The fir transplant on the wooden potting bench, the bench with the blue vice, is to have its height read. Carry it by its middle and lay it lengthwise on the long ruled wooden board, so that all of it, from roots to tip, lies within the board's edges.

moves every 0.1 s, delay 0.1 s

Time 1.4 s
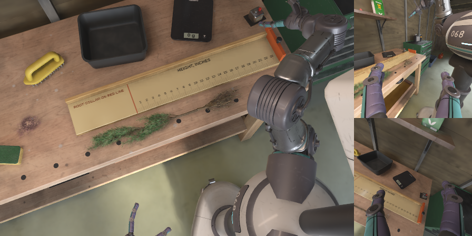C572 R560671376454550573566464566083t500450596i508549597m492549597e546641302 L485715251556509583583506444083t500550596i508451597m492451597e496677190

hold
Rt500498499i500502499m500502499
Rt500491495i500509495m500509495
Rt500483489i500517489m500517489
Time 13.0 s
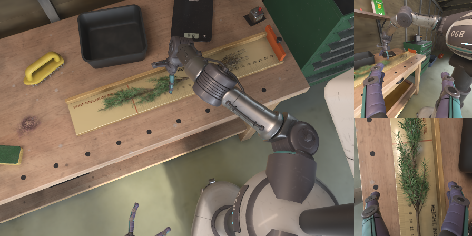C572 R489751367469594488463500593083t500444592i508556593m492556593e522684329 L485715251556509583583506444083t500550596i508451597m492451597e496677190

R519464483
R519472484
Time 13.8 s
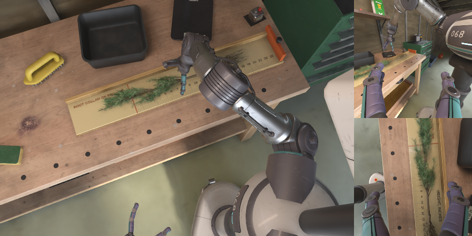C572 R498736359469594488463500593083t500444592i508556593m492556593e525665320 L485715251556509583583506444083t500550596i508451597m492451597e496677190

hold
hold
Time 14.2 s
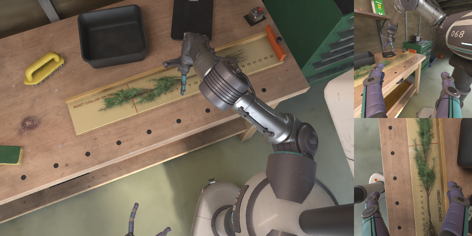C572 R498736359469594488463500593083t500444592i508556593m492556593e525665320 L485715251556509583583506444083t500550596i508451597m492451597e496677190

hold
hold
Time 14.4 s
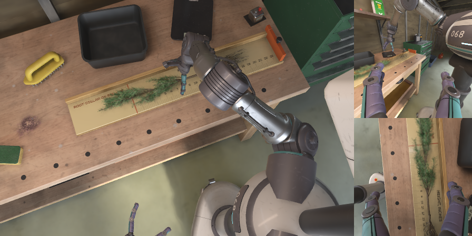C572 R498736359469594488463500593083t500444592i508556593m492556593e525665320 L485715251556509583583506444083t500550596i508451597m492451597e496677190

hold
hold
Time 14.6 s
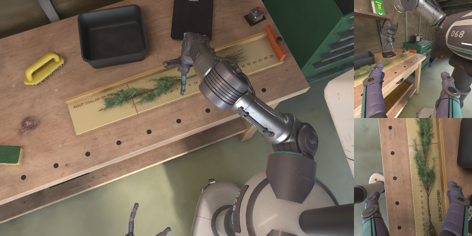C572 R498736359469594488463500593083t500444592i508556593m492556593e525665320 L485715251556509583583506444083t500550596i508451597m492451597e496677190

done
